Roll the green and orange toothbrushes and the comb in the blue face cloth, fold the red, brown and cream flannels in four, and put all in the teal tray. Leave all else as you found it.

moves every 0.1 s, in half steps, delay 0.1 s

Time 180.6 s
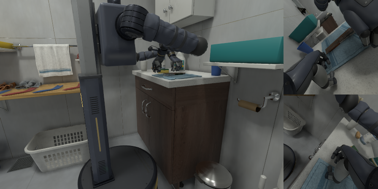C515 R529535519504599490462510592014t517527606i517567608m506543574r490540566l478539560e569493429 L569535535505599490462511592014t518474607i517433607m506457574r490460566l478461560e484504573

R500510500 L500512500
R500510500 L500510500
R500510500 L500508500
R501508498 L500508500499500502500
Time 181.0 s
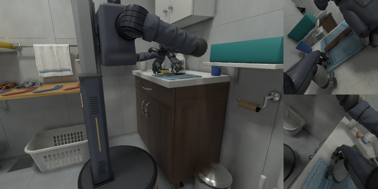C515 R529537519504599490462510592014t517527606i517567608m506543574r490540566l478539560e569494429 L568537535505599490462511592014t518474607i517433607m506457574r490460566l478461560e484505573

R500504497
R498502499 L500502500
hold
hold
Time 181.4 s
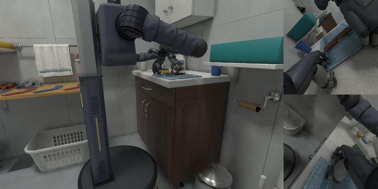C515 R529538518504599490462510592014t517527606i517567608m506543574r490540566l478539560e569494429 L568538535504599490462511592014t518474607i517433607m506457574r490460566l478461560e484505572

hold
R500500500
R500502500 L500502500
R500504500
R500504500 Lt499500499
R501504498
L498504499t499500500
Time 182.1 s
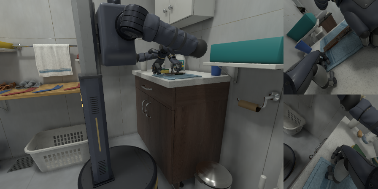C515 R529539519504599491462510592014t517527606i517567607m506543574r490540566l478539560e569495429 L568538535504599490462511592013t517473606i517433607m506457574r490460566l478461560e484505572

Rt500501500i500499500 L500502497t500499500i500501500
R501504496t501504499i501496499m500500498r500500498l501500498 L502502497t501496500i501504499m500500499r500500498l501500498
R502504494t501506498i501494498m500500497r500500497l501500497 L504502495t501494499i501506498m500500497r500500497l501500497
R502502494t501507498i501493498m500500497r500500497 L502502494t501493498i501507497m500500497r500500497
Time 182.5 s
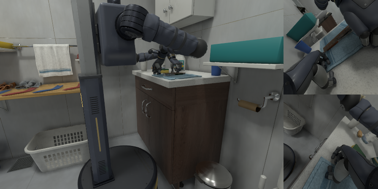C515 R529539518504599491462510592011t517529606i518565606m506543573r490540565l479539559e569495428 L569539535504599490462511592010t517471606i518435607m506457573r490460565l479461559e484505572

R504502495i500496499m500500497r500500497l501500497 Li500504499m500500497r500500497l501500497
R502500497t500504499i500496499m500500497r500500497 L502500497t501495499i501504500m500500497r500500497
R501500496i500498500m500500497r500500497l501500498 L504500495m500500497r500500497l501499498
R501502496t500504500i500496500m500500497r500500497l500500498 Lt501496499i501504499m500500497r500500497l500500498
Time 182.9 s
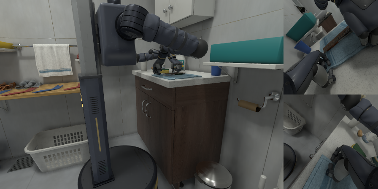C515 R529539517504599490462510592001t518536604i519559605m506543569r490540561l479539555e569495427 L569539534504599490462511592000t518464604i519441606m506457568r490460561l479461555e485505572

R504502495t501504500i501496500m500500497l500500498 L501502496t500496499i500505499m500500497l500500498
R504504495t501505499i501496499m500500497r500501497l500500498 L501502496t500496499m500500497r500499497l500500498
R501504496i501496499m500500497l500501498 L501500496t500496500i500504500m500500497l500499498
Rt500504499i500496500m500501498 L501502498t501496500i501504500m500499498
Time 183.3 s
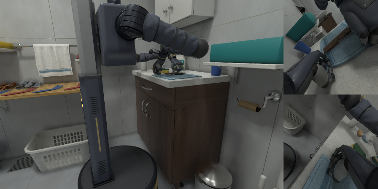C515 R530539516504599491462510592000t518538604i519557605m506543565r490540558l479539553e570495426 L569539533504599490462511592000t518461603i519445605m506457565r490460558l479461553e485506571

R501504498t500504499i500496500m500501498r499501499 Lt501496499r499499499l500499499
Rt501505499m500501499l500501499 Lt501495499i501504499m500499499l500499499
Rt501505498i501495499m500501499r500501499 Li500505498m500499499r500499499
Rr500501499l500501499 Lr500499499l500499499
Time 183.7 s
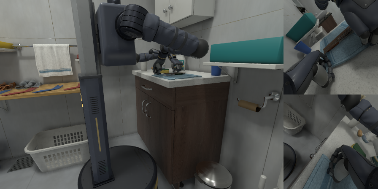C515 R529539516504599491462510592000t517538605i519556605m506544563r490541557l478541552e570495426 L569539533504599490462511592000t518460604i520446606m506456563r490459557l478459551e485506571

R501504498t501506498r500502499 L500506500t501495498r500498499
hold
R503504500 L502504501i501505498
hold
Ri500495498
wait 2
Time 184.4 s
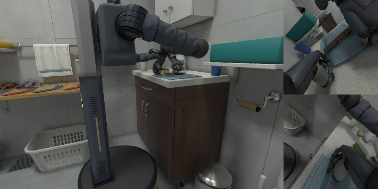C515 R529539516504599491462510592000t517539605i519555606m506545563r490543556l478541551e570495426 L569539532504599490462511592000t517460605i519446606m506455563r490457556l478458551e485506571

R501500498i501495499 L500500500
R502496497 L501496498502500501500
R505488494t502507497 L504488495t501494498i501506498
R504478491t502507497i501495498 L503478492
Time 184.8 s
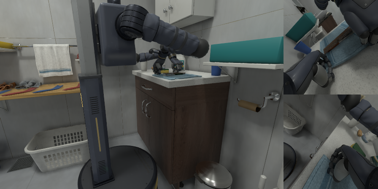C515 R530538515504599490462510592000t517539605i519554606m506545563r490543556l478541551e570494426 L570537532503599490462510592000t518460605i519446607m506455563r490457556l478458551e486505571

R504472488 L505472489503502500500t501494497i501506497
R505468486501500498500 L505470486t501493496i501507496
R507468483504500501500t502507496 L507470483504500501500
R507472480506500502500i500494497 L510472480506500502500
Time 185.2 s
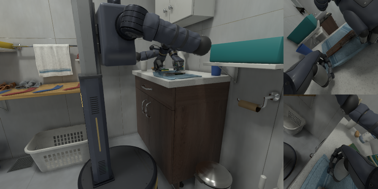C515 R531531512504600492462509592000t517539606i520554606m506545563r490543556l478541551e572492422 L571531529503600493463508592000t517460606i519447607m506455563r490457556l478458551e488502571

R508472479506500502500 L509474477508500503500
R509472477508500503500 L506476477508500503500
R510478473509500504500 L509478474509500504500
R511482471509500504500 L511482471509500504500
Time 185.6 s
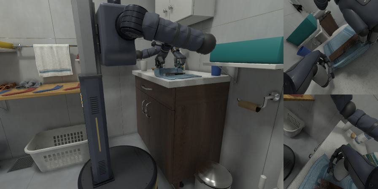C515 R533525507501600499462501593000t517540606i519553606m506545563r490543556l478541551e573491414 L573525524500600500462500593000t517460606i519447607m506455563r490457556l478458551e494499569

R512484469509500504500 L514486471511500505500
R513486468511500505500 L512490469511500505500
R513492468511500505500 L512492469512500504500
R513498468511500505500 L512496469512500504500
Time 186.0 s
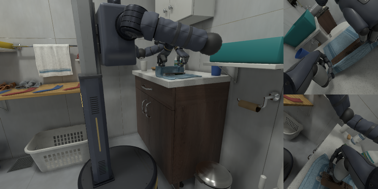C515 R536522500498600507463492592000t517540606i519553606m506545563r490543556l478541551e573492403 L576523517497600509463491592000t517460606i519447607m506455563r490457556l478458551e501495565

R511506468513500507500 L512504469514500505500
R512512469515500506500 L512514467514500505500
R512516469515498506500 L512518469514500505500
R511518471514498505500 L511520471515500506500
